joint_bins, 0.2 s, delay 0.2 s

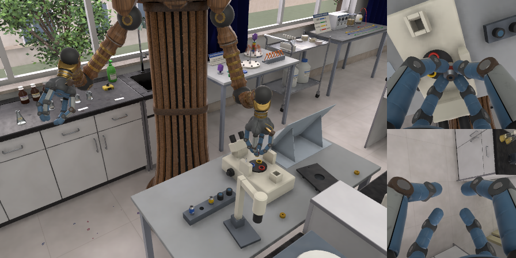R joints -87 -41 104 133 29 -91 109, 622 -520 468, 67 -21 -71, -20 -98 10, 50, tips 0 -35 179, 35 0 179, 0 35 179, -35 0 179. L joints 72 16 -64 115 17 -115 150, 562 370 228, 9 -1 -100, 86 -50 9, 18, tips 0 17 179, 19 0 179, 0 -20 179, -19 0 178. Torso joints 581. Base. Camera 1730 33 1073, -85 2 -52, 4 100 -2

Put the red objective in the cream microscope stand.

128 128 128 128 128 128 128 65 128 128 128 128 128 128 128 128 128 128 128 128 134 122 126 116 119 137 125 5 128 128 128 128 128 128 128 128 128 128 128 128 128 128 128 128
